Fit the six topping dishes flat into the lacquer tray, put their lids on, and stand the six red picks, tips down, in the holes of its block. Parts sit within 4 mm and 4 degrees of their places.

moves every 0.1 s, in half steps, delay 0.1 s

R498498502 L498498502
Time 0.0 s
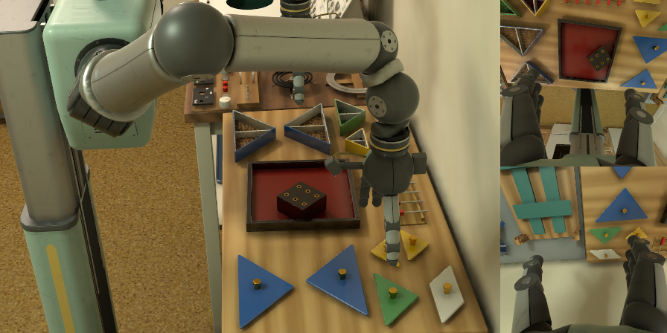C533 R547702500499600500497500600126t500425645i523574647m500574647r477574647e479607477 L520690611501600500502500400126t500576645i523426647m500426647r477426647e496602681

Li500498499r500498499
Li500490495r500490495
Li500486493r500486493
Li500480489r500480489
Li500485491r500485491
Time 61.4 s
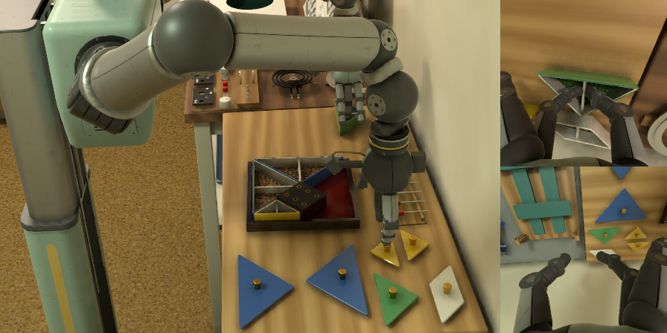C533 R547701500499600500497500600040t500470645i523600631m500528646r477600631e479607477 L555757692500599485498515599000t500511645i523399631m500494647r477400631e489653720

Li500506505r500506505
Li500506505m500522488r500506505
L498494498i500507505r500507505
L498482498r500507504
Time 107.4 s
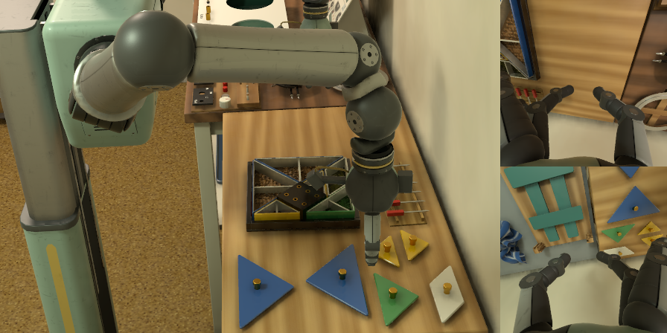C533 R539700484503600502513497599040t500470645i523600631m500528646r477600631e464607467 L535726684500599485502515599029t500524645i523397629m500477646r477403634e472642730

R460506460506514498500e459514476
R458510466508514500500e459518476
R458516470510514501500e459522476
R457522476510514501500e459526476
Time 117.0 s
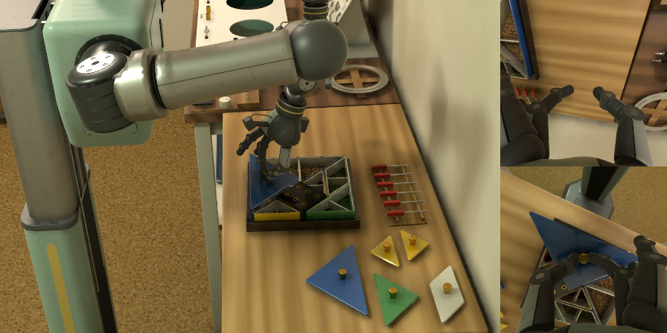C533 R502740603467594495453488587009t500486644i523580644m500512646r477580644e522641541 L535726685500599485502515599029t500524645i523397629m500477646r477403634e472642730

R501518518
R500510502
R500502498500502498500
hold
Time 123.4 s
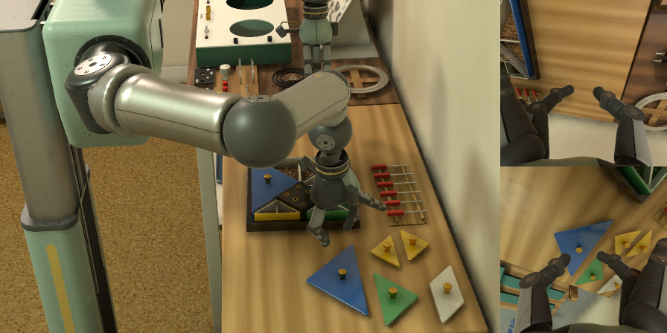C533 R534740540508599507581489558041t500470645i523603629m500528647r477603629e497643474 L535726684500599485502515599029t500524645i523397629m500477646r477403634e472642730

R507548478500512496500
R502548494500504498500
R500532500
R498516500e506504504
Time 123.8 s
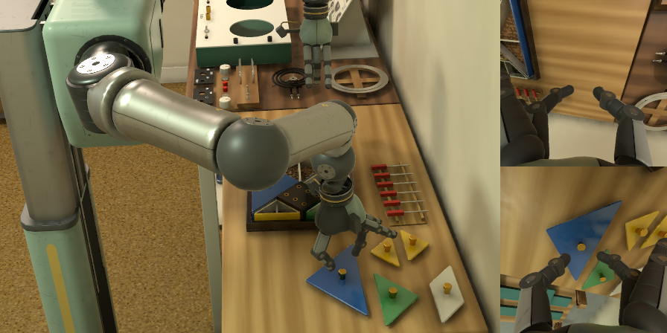C533 R536749537510599507584488553041t500470645i523602629m500528647r477602629e497648472 L535726684500599485502515599029t500524645i523397629m500477646r477403634e472642730

R498506500e506498506
hold
hold
hold
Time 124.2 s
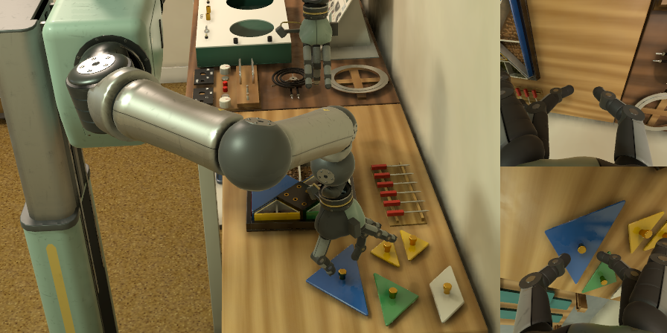C533 R536750537510599507584488553041t500470645i523602629m500528647r477602629e497648473 L535726684500599485502515599029t500524645i523397629m500477646r477403634e472642730

hold
R496502500t500504500m500497500
R496506502t500505500m500495500
R496512502t500505500
R498518502t500505500m500495500
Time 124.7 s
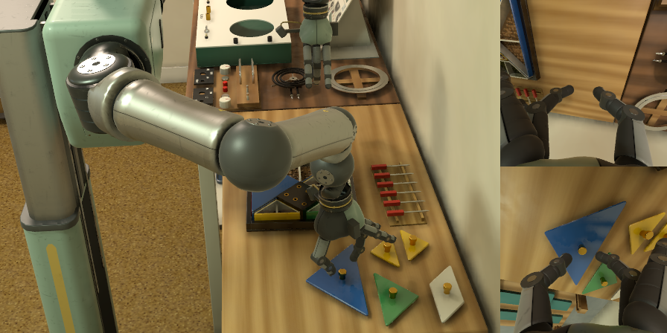C533 R535752537510599507584488553033t500474645i523602629m500525646r477602629e497649473 L535726684500599485502515599029t500524645i523397629m500477646r477403634e472642730

R498522500t500505500m500495500
R498522500t500505500m500495500
R498516500500500498500t500505500m500495500
R496510500t500505500m500495500
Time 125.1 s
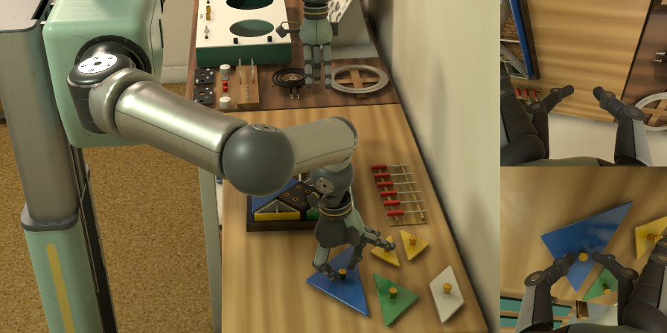C533 R535757538510599507584488553022t500479645i523602629m500519646r477602629e498651474 L535726684500599485502515599029t500524645i523397629m500477646r477403634e472642730

Rt500505500m500495500
Rt500505500m500495500
Rt500505500m500495500
Rt500505500m500500499
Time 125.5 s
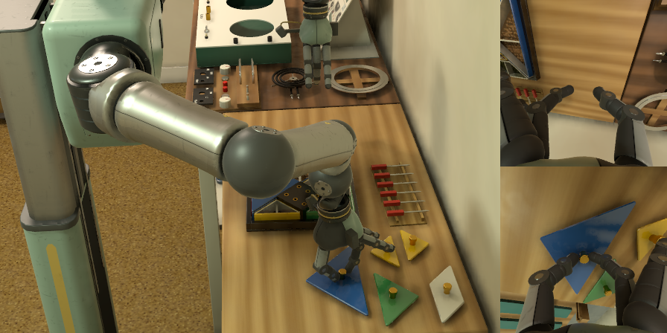C533 R535757538511599507584487553013t500485645i523602629m500515647r477602629e498652474 L535726684500599485502515599029t500524645i523397629m500477646r477403634e472642730

Rt500504498m500493497
Rt500511495i500497502m500481492r500497502
Rt500518491i500494505m500470485r500494505
R500496498t500519490i500494505m500469483r500494505
R498486498t500520490i500494505r500494505
R498470500i500494505m500470484r500494505
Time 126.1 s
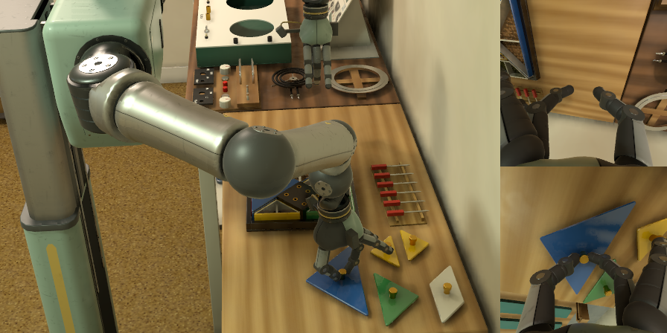C533 R535757537510599507584488553009t500486644i523597634m500513646r477597634e498651473 L535726684500599485502515599029t500524645i523397629m500477646r477403634e472642730

R498448504500498500500i500493505r500493505
R495430512500494500500i500494504r500494504e498462502
R494430538500484500500e513458519
R490440568500470500500i500496502r500496502e532464540
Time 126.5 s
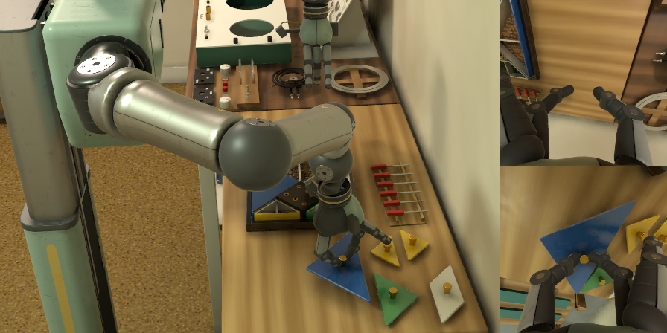C533 R535745539511599507582487556009t500486644i523589640m500513646r477589640e498644474 L535726684500599485502515599029t500524645i523397629m500477646r477403634e472642730

R485464597498454500500i500496502r500496502e552476565
R483484619500442500500i500495503r500495503e563484584
R481496629500438500500i500495503r500495503e566492602
R479496631500436500500e560492606
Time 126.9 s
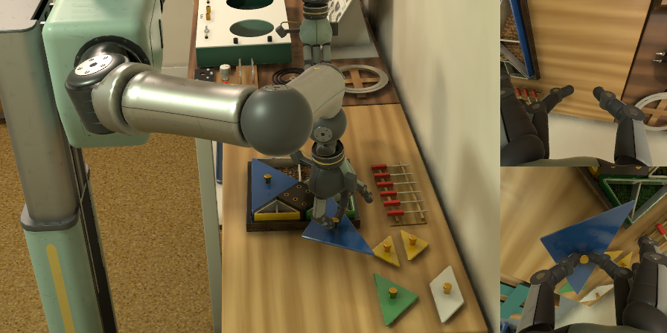C533 R532739562507599510556488582009t500486644i523584642m500513646r477584642e510640491 L535726684500599485502515599029t500524645i523397629m500477646r477403634e472642730

R475496629500436500500e552494611
R475496627500438500500e544496615
R475498623502440500500e534500616
R475498623502438500500e523498617
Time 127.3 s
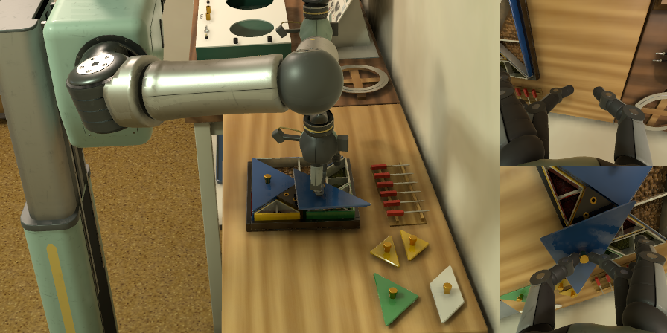C533 R527739590502599511512488599009t500486644i523582644m500513646r477582644e520639517 L535726685500599485502515599029t500524645i523397629m500477646r477403634e472642730

R473498625502436500500e513494625
R475498617500440498500
R476506601500448498500
R482516577502460500500
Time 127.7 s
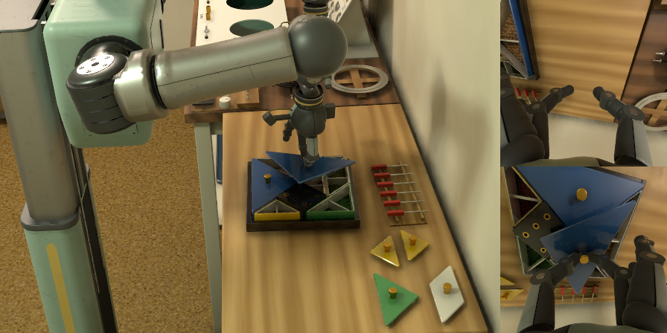C533 R522740617496599511466489593009t500486644i523582644m500513646r477582644e521638543 L535726685500599485502515599029t500524645i523397629m500477646r477403634e472642730

R487520545502474500500
R493516518502488500500
R498508502
hold
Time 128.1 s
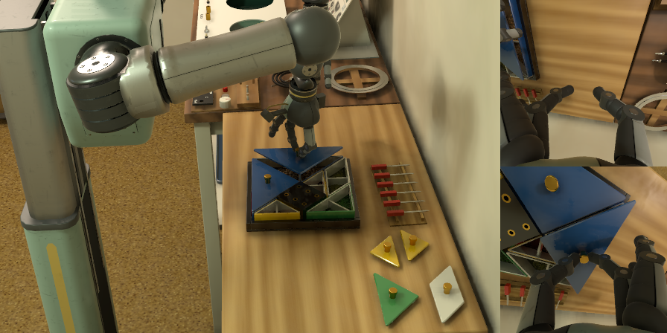C533 R520744626494599510451488586009t500486644i523582644m500513646r477582644e521641551 L535726684500599485502515599029t500524645i523397629m500477646r477403634e472642730

hold
hold
hold
hold
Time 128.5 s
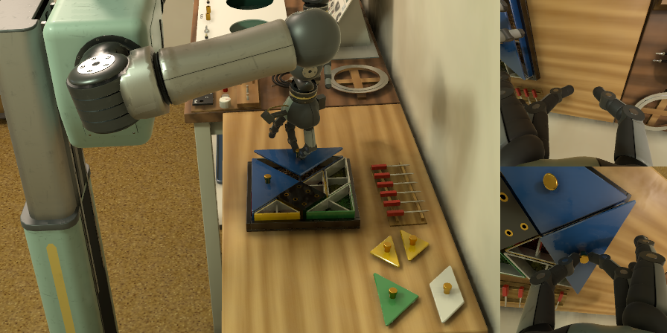C533 R520744626494599511451488586009t500486644i523582644m500513646r477582644e521641550 L535726684500599485502515599029t500524645i523397629m500477646r477403634e472642730

hold
hold
R498498496500500498500
R498500494
R498502494
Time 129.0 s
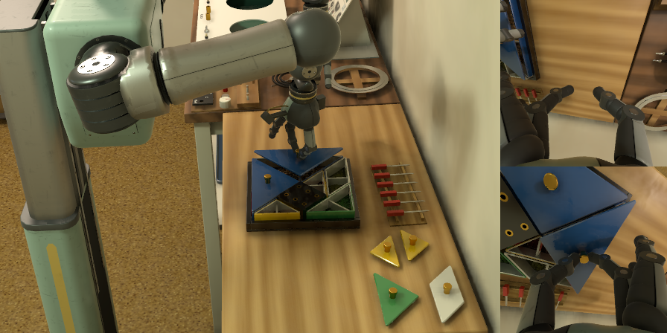C533 R520744626495599511451488586009t500486644i523582644m500513646r477582644e521641550 L535726684500599485502515599029t500524645i523397629m500477646r477403634e472642730

R498508496
R498512498
R498512498
R498512498
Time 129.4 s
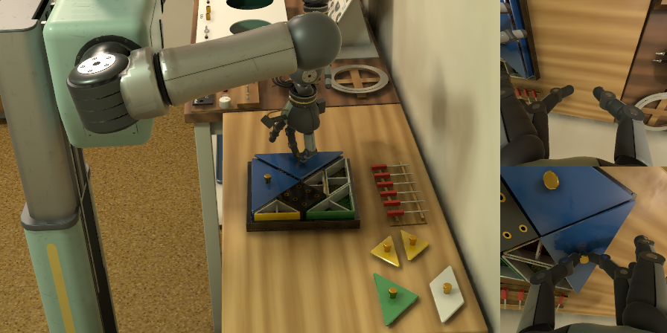C533 R520747626495599511451488586009t500486644i523582644m500513646r477582644e521643550 L535726684500599485502515599029t500524645i523397629m500477646r477403634e472642730

R498508498
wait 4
Rt500510496m500484494
Rt500499500m500499500
Rm500501500
hold
